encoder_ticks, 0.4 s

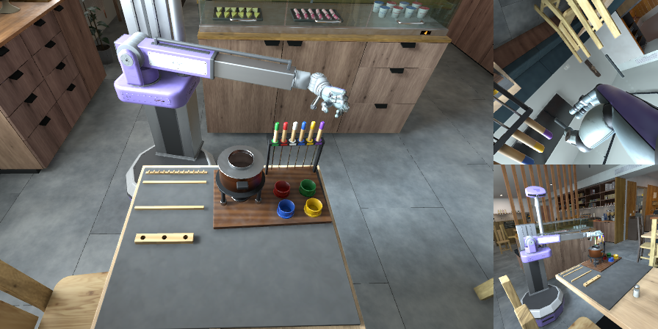R joints -90 86 317 -99 -69 5, 273 850 259, 95 -27 13, 27 96 5, 26, tips 15 28 122, 24 68 123, 7 68 123, -8 31 78, -18 32 70. Torso joints 539. Base. Camera 1148 677 841, -68 -10 -72, -18 98 3
1024,3029,317,917,1258,2103,26,15,28,122,24,68,123,7,68,123,-8,31,78,-18,32,70,539,0,0,2048

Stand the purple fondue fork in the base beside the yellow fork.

done
